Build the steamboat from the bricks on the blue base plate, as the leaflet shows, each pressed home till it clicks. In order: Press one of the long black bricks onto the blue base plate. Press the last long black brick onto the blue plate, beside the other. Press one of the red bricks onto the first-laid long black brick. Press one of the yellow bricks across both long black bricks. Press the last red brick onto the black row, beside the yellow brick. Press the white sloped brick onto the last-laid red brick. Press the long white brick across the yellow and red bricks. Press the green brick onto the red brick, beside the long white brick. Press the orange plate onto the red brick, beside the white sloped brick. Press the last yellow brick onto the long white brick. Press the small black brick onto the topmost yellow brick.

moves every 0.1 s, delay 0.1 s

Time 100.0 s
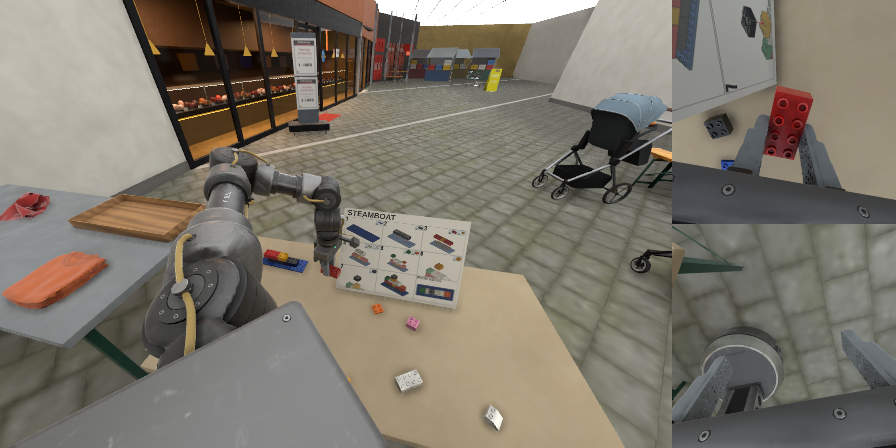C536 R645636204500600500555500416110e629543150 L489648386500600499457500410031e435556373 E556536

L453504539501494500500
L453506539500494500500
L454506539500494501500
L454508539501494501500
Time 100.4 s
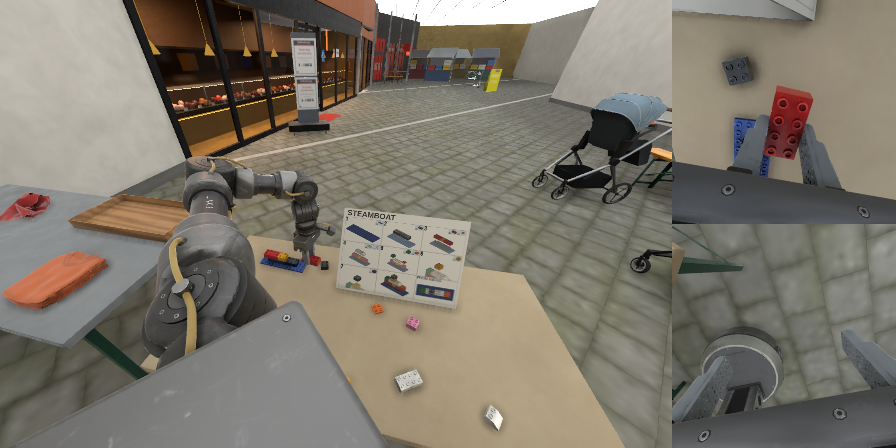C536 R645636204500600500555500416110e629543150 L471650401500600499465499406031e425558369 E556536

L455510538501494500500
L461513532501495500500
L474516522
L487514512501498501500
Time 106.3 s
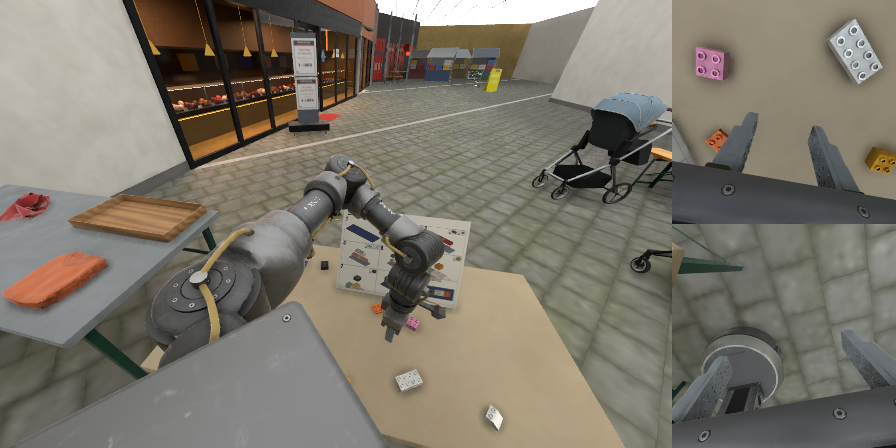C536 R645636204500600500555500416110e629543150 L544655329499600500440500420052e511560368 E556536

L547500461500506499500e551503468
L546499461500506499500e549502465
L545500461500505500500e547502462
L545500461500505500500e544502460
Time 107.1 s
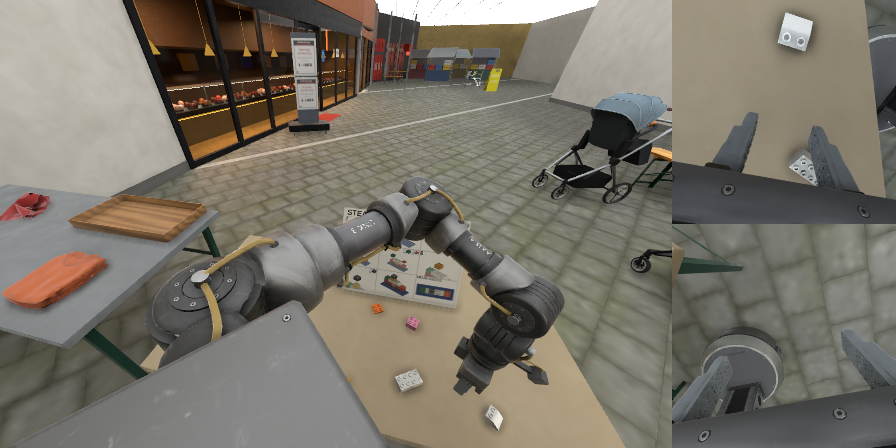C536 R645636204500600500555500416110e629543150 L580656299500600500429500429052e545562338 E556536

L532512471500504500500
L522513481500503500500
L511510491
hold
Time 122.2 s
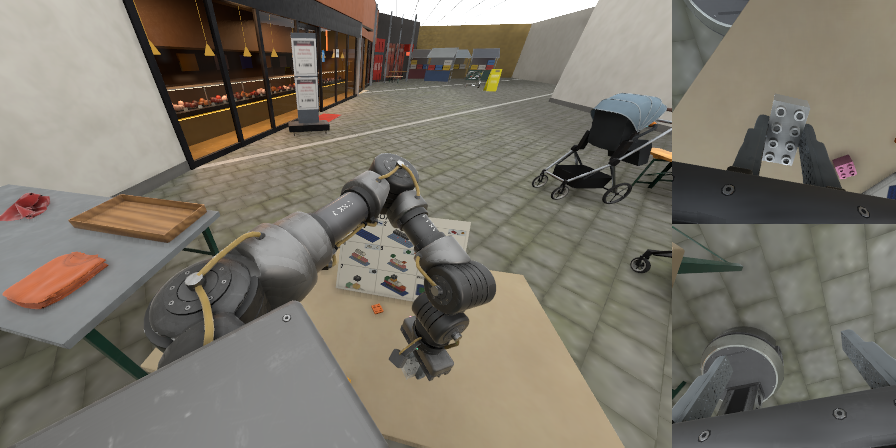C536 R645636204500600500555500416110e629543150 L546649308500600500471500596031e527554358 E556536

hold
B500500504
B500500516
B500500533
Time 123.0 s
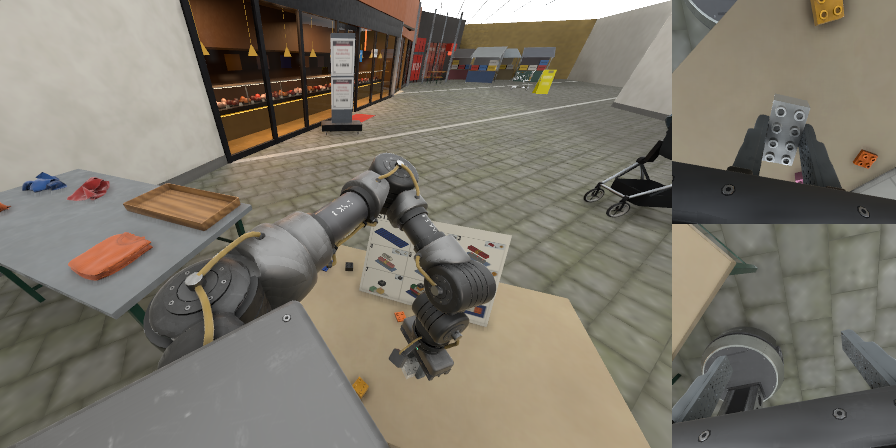C536 R645636204500600500555500416110e629543150 L546650308500600500471500596031e526554358 E556536

B500500567
B500500561
L500500499 B500500549
R500500499 B500500535
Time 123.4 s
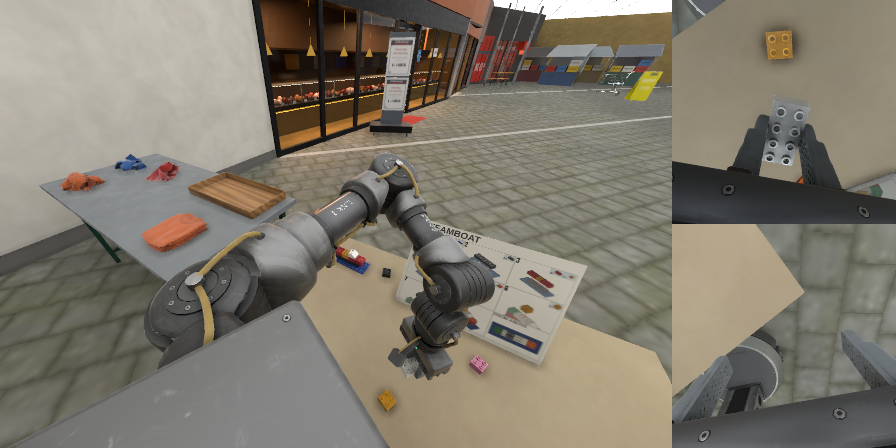C536 R645636204500600500555500416110e629543150 L546649308500600500471500596031e526554358 E556536

B500500518
L501499498
R500500497 L502499498
R500500498
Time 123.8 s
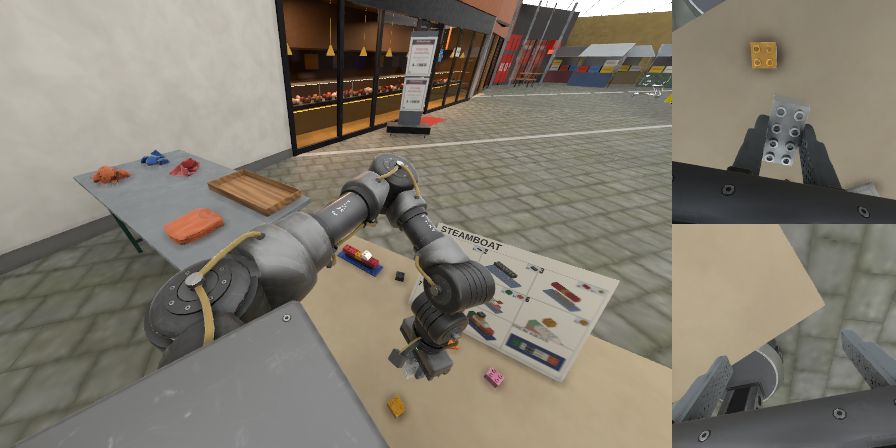C536 R645636204500600500555500416110e629543151 L546649308500600500471500596031e527554358 E556536

hold
hold
hold
hold
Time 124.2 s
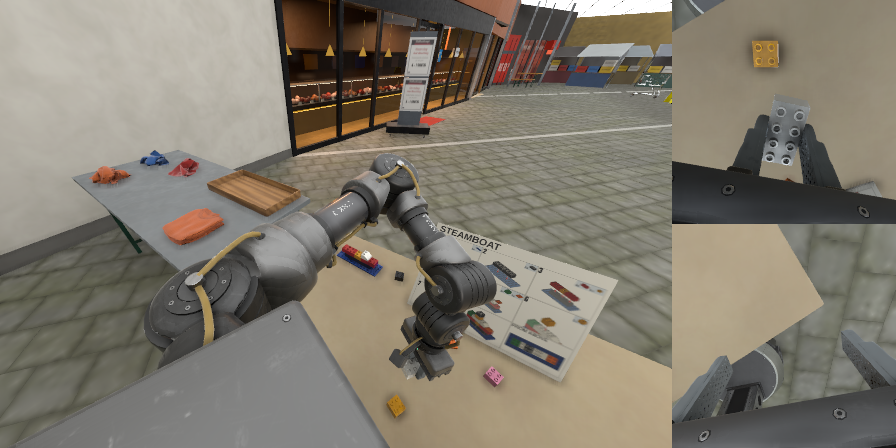C536 R645636204500600500555500416110e629543150 L546649308500600500471500596031e527554358 E556536

L498499510500503500500
L495499523500506500500
L491499541500509500500
L487499553500512500500
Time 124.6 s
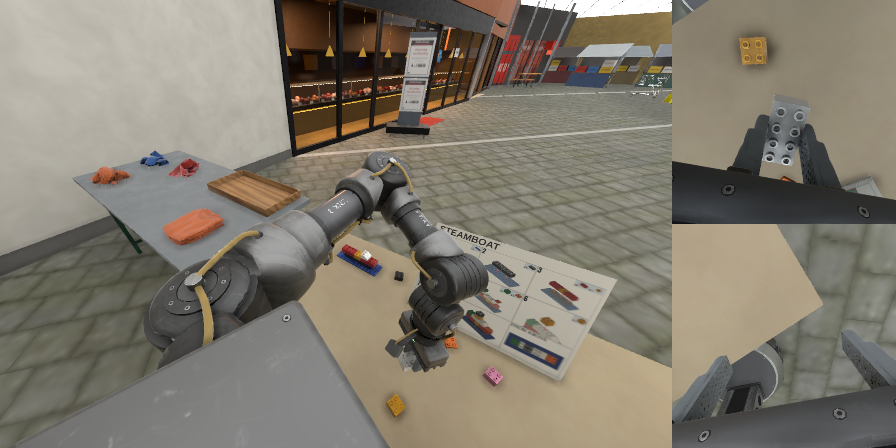C536 R645636204500600500555500416110e629543151 L545649316500600500477500597031e519554364 E556536

L486499559500514500500
L486499560500515500500e448493524
L486498561500515500500
L487498561501515500500
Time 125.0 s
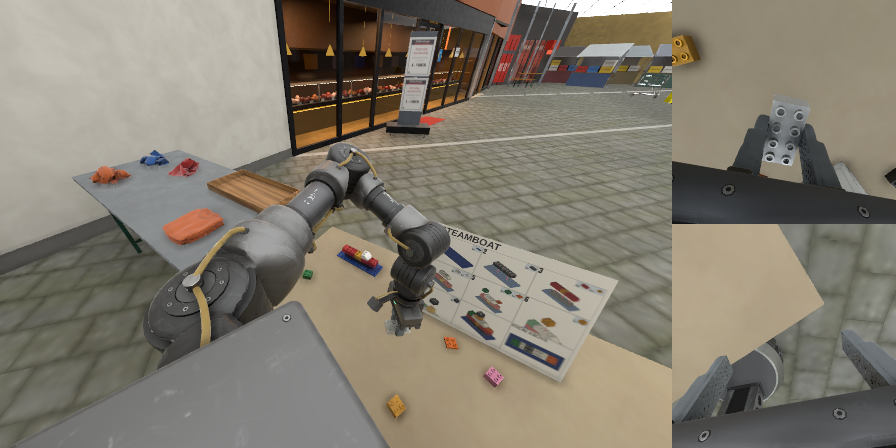C536 R645637204500600500555500416110e629543150 L540649338500600500496500600031e499552373 E556536

L486498561501515500500
L486498561501515500500
L486499561500515500500
L486499560500515500500
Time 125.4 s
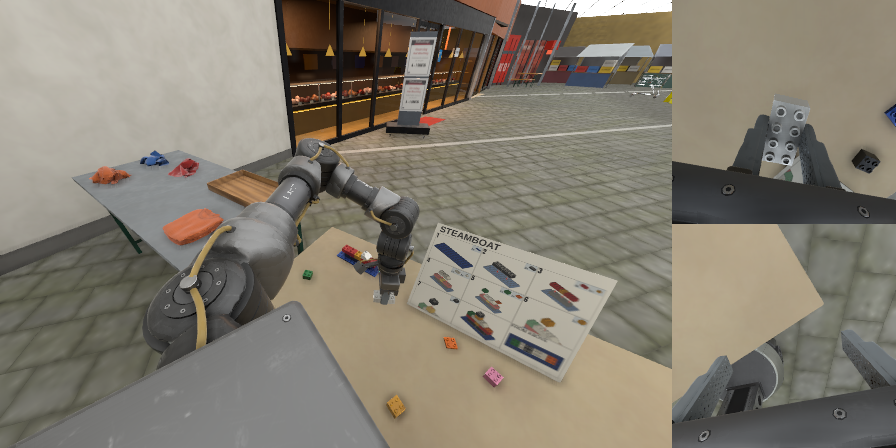C536 R645637204500600500555500416110e629543150 L535649362500600500516500599031e483551378 E556536

L487498560500515500500e477496503
L487498560501515500500e485494501
L487498561501515500500
L487498561501516500500
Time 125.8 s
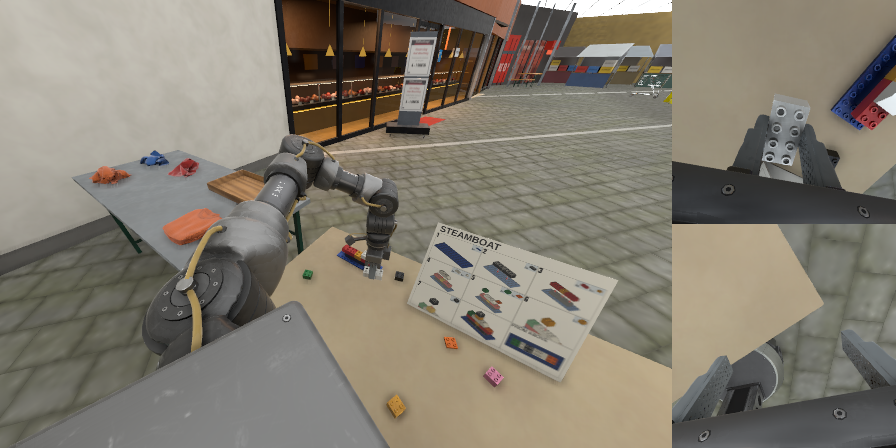C536 R645636204500600500555500416110e629543150 L529647385500600500535500594031e476549378 E556536

L487499561500515500500e498505501
L487500561500515500500e504508501
L486503559501515500500e513510499
L488506556501515500500e522510498
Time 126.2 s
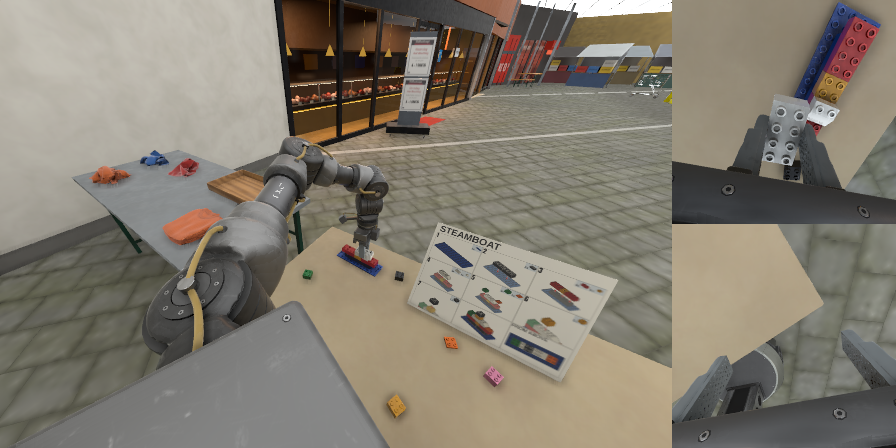C536 R645636204500600500555500416110e629543150 L524648409500600499553501585031e478552378 E556536

L491511542501511500500e523511497
L495513527501508500500
L497511512
L499505504
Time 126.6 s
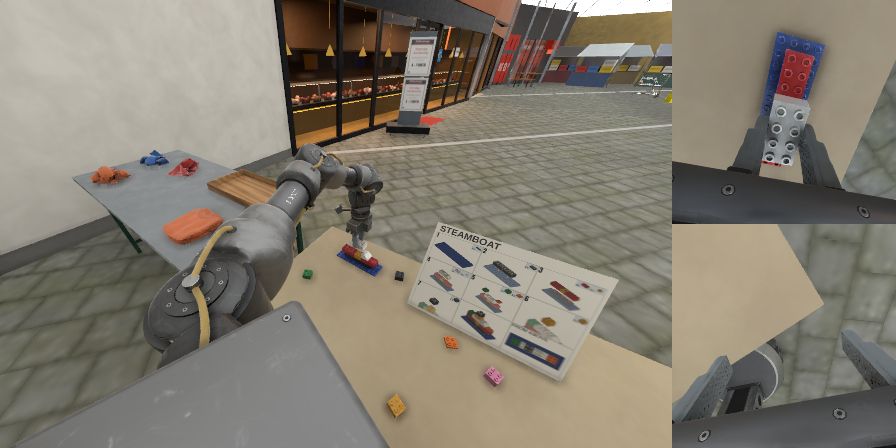C536 R645636204500600500555500416110e629543150 L522652421500600500563500578031e485556377 E556536

hold
hold
hold
L498503501
L496507501499500501500
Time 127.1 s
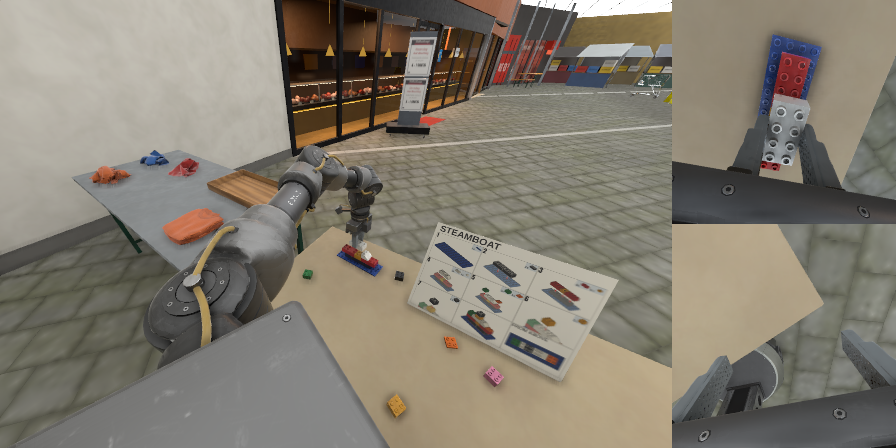C536 R645636204500600500555500416110e629543150 L522652422500600500563500578031e485556377 E556536

L496513501
L499516500
L501515499
L502511499
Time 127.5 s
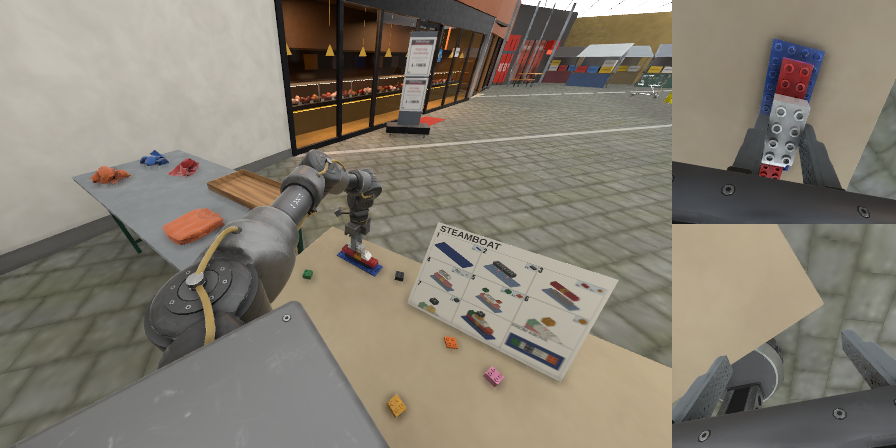C536 R645636204500600500555500416110e629543150 L521657422499600499563501578031e488560377 E556536

L500508499
L500506500
hold
L500502500
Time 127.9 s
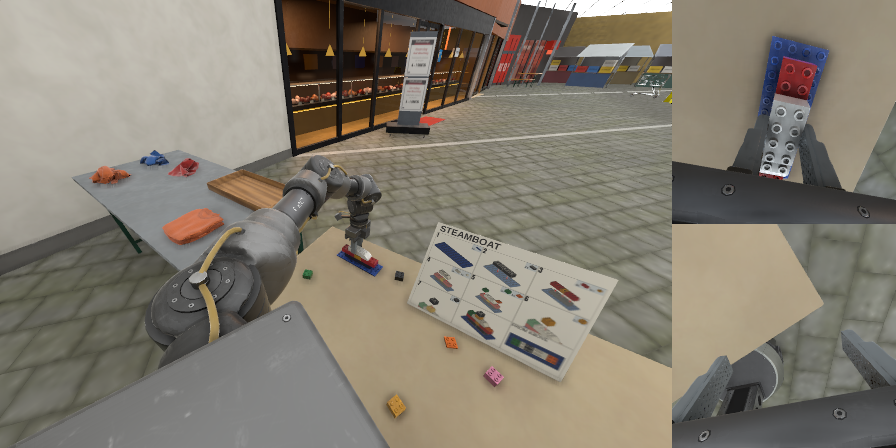C536 R645636204500600500555500416110e629543150 L521660422499600499563501578031e488562377 E556536

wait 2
L500500500
L500498500
L500498500501500501500
hold
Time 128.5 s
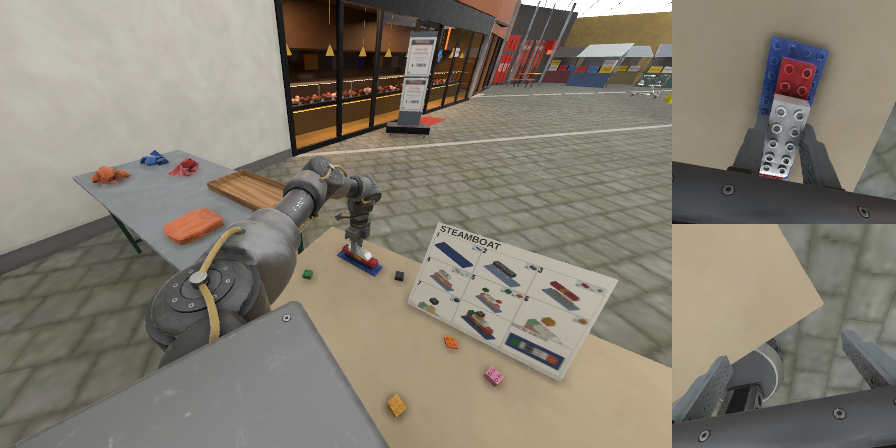C536 R645636204500600500555500416110e629543150 L521660422499600499563501578031e488561377 E556536

L499501500
L499503500
hold
hold
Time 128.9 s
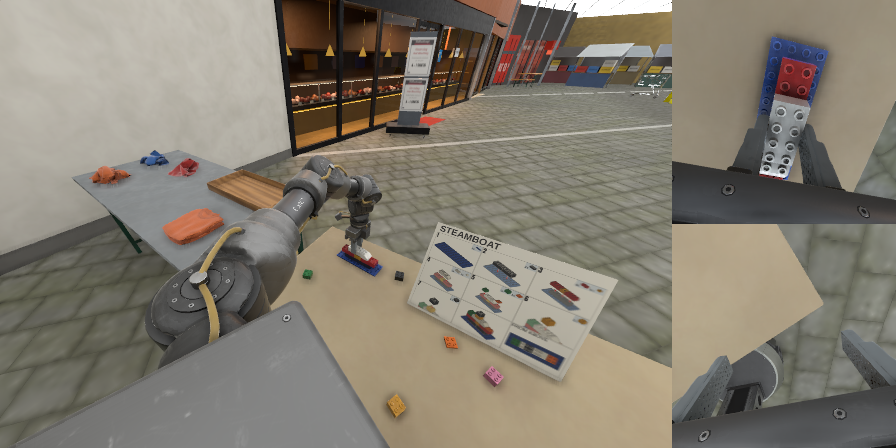C536 R645636204500600500555500416110e629543150 L521660422499600500563501578031e488561377 E556536

L500500500
L500498500
hold
L499498501
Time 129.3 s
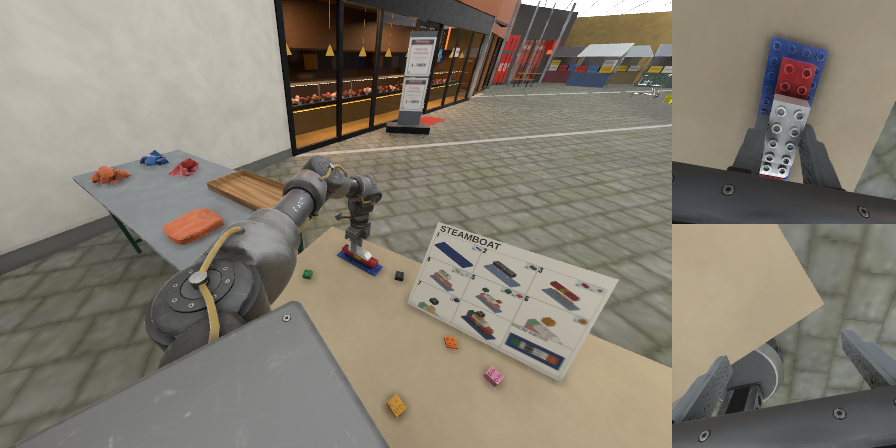C536 R645636204500600500555500416110e629543150 L521660422498600500563501578031e488561377 E556536

L499501500
L499503500
L500503500
hold
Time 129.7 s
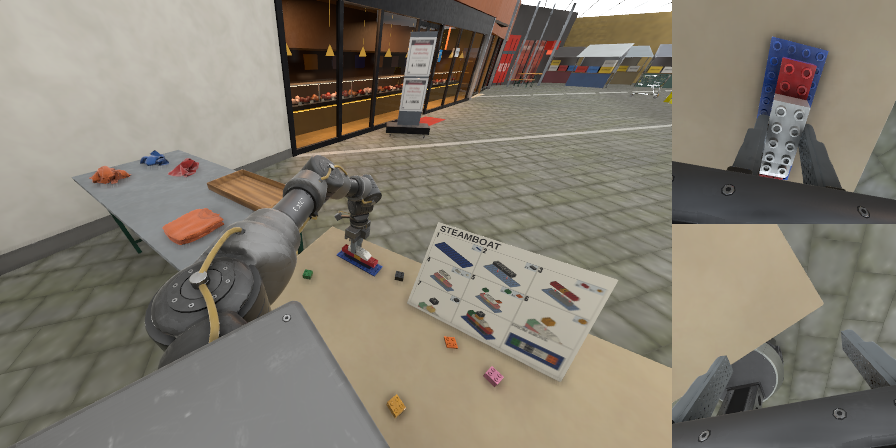C536 R645636204500600500555500416110e629543150 L521660422498600500563501578031e488562377 E556536

hold
L500500500
L500498500
L500498500499500499500
hold
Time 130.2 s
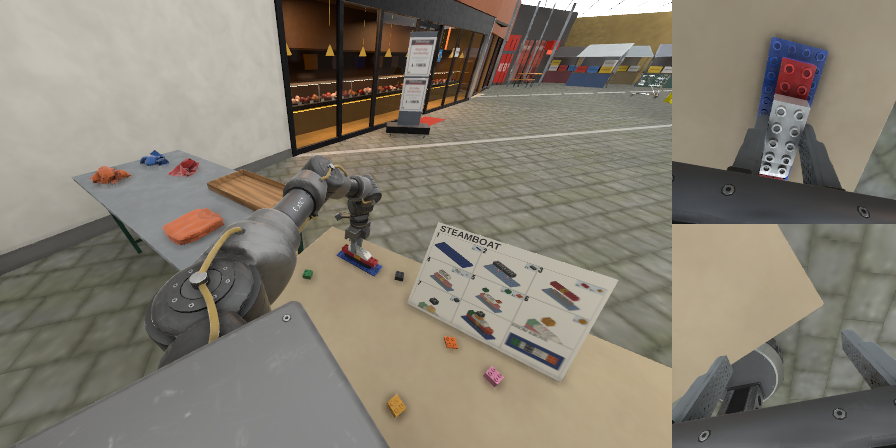C536 R645636204500600500555500416110e629543150 L520660422498600500563501578031e488561377 E556536

L499501500
L500503500
L500503500
hold
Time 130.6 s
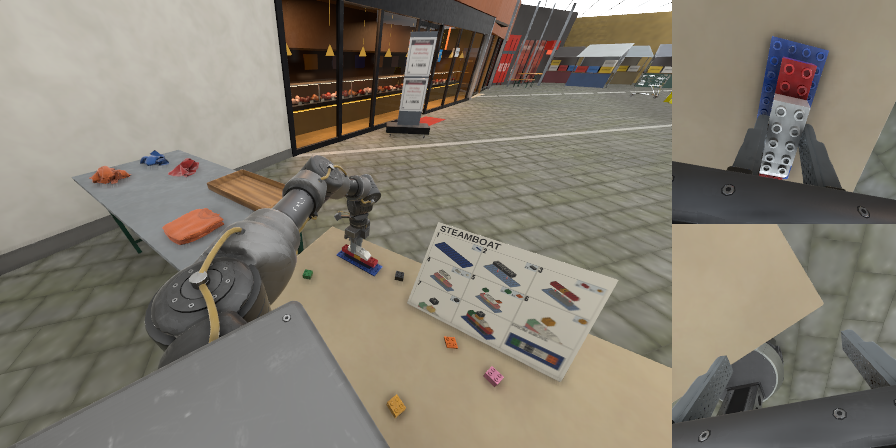C536 R645636204500600500555500416110e629543150 L520660422499600499563501578031e488562377 E556536

hold
L500500500
L500498500
hold
L499498501
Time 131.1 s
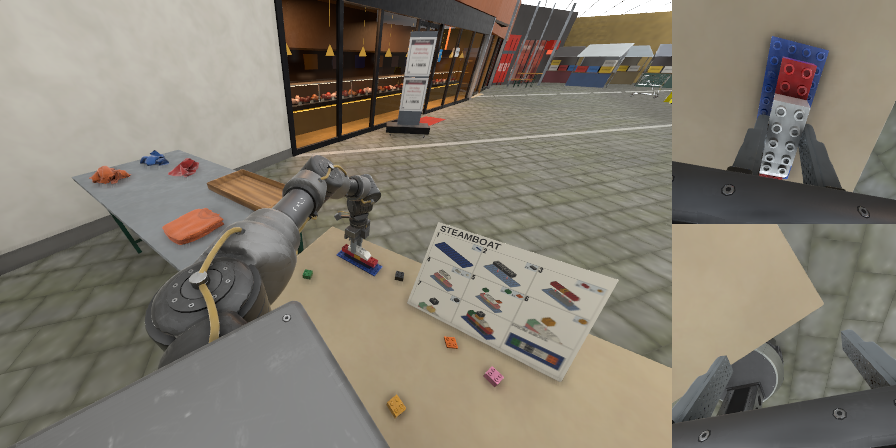C536 R645636204500600500555500416110e629543150 L520660422499600499563501578031e488561377 E556536

L499501500
L499503500
L500503500
hold
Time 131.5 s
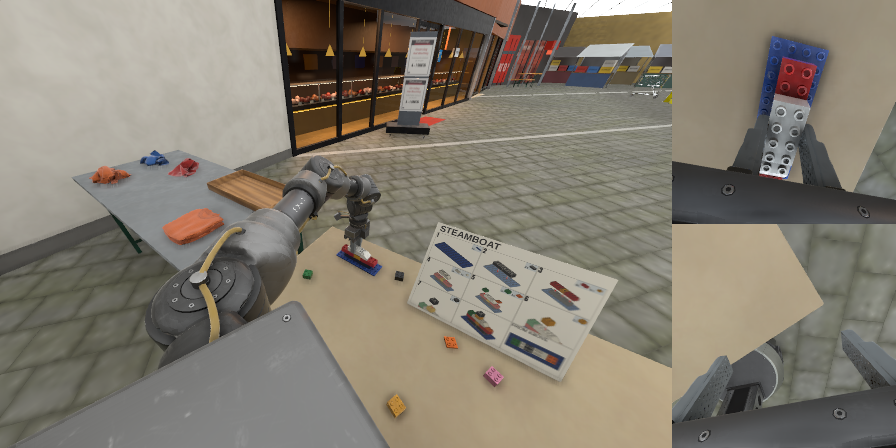C536 R645636204500600500555500416110e629543150 L520660422499600499563501578031e488562377 E556536

hold
L500500500
L500498500
L499498500501500499500
L499498500
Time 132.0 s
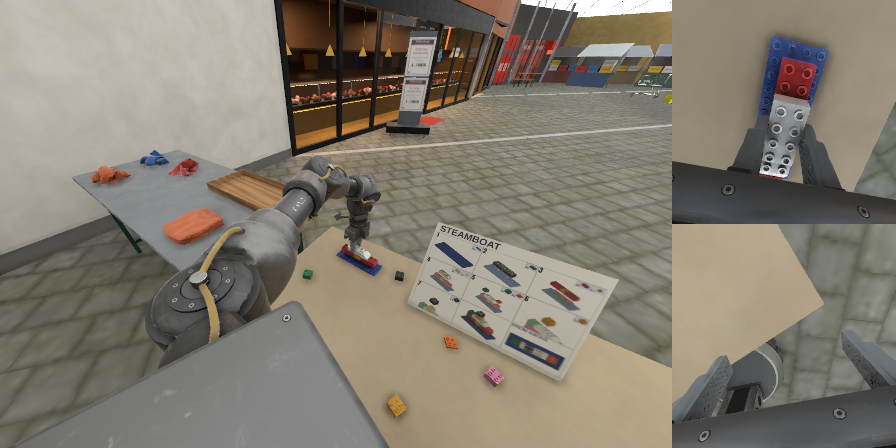C536 R645636204500600500555500416110e629543150 L520660422499600500563501578031e487561377 E556536

L499500500501500499500
L500502500
L500503500
hold
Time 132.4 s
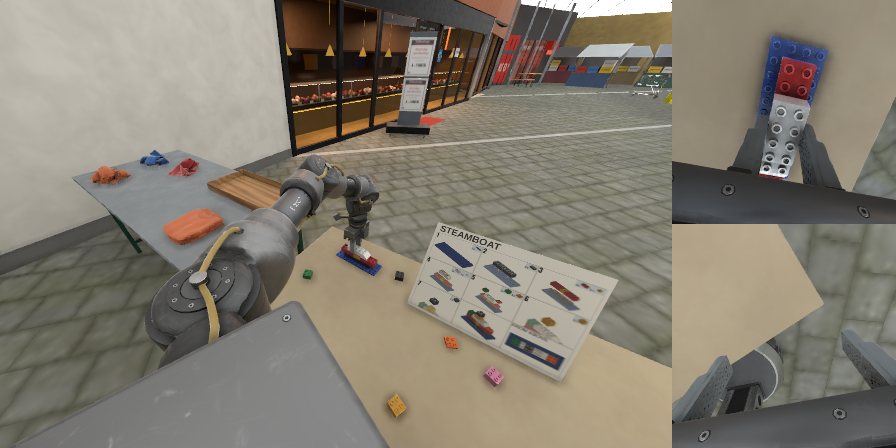C536 R645636204500600500555500416110e629543150 L520660422500600501563499578031e486561377 E556536

hold
L500500500
L500498500
L500498500499500500500
hold
L499501499499500500500
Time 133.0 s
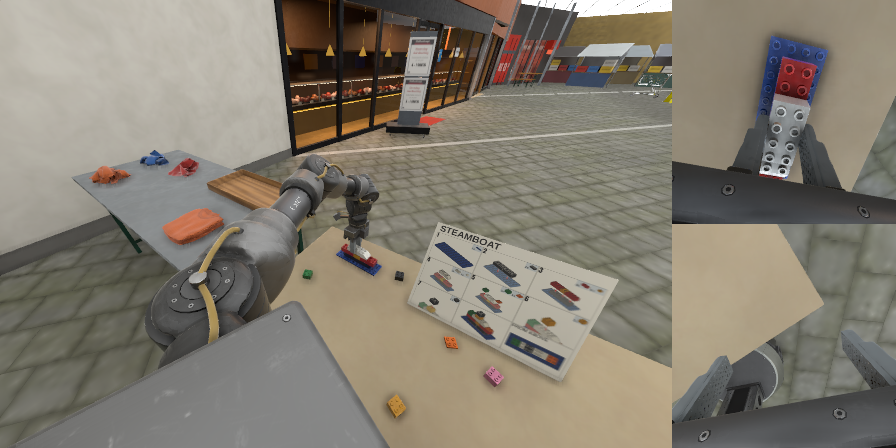C536 R645636204500600500555500416110e629543150 L520660422500600500563500578031e486561377 E556536

L499503500
L499503500
hold
hold
